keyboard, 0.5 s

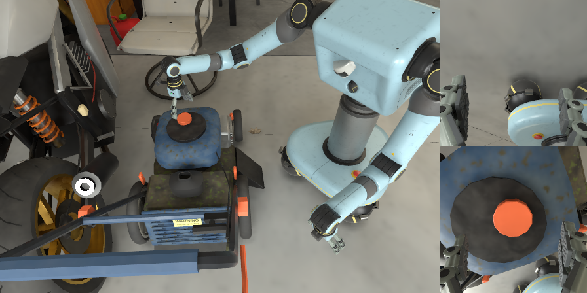R -251 882 980, 1 100 1, 41 -1 91, 104. L 291 1035 422, 22 96 16, -60 0 80, 104. Camera 1378, -7 76 64, 100 9 0

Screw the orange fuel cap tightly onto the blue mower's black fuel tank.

L> d1 f3
